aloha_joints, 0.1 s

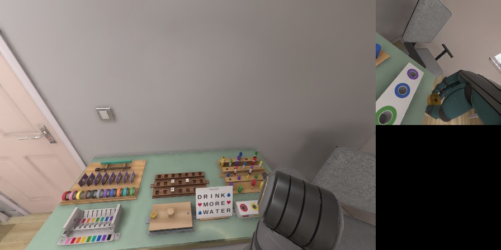R joints 7 6 -36 133 127 -37 -74, 260 -300 113, 0 0 -100, -27 -96 0, 19, tips 13 23 104, 19 55 105, 3 54 105. Torso joints 509. Base. Camera 28 149 724, 84 -8 -53, -9 -100 0
[0.116, 0.111, -0.627, 2.313, 2.210, -0.650, -1.290, 0.24, 0.013, 0.023, 0.104, 0.019, 0.055, 0.105, 0.003, 0.054, 0.105, 0.509, 0.000, 0.000, 0.000]

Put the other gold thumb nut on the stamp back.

[0.115, 0.110, -0.627, 2.314, 2.209, -0.650, -1.290, 0.05, 0.015, 0.040, 0.100, 0.018, 0.044, 0.102, 0.004, 0.049, 0.103, 0.509, 0.000, 0.051, 0.000]
